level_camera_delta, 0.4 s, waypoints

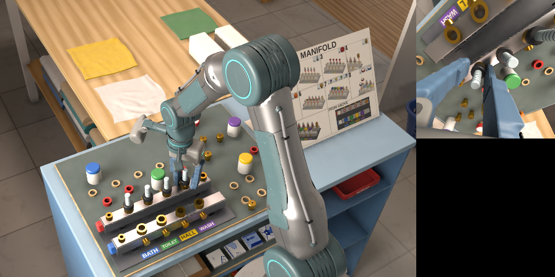R -21 1092 937, 1 100 -1, -95 1 32, 32. Base. Camera 1172, 4 70 71, 100 -5 0

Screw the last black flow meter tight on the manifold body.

R503500488499399501500 B500500500
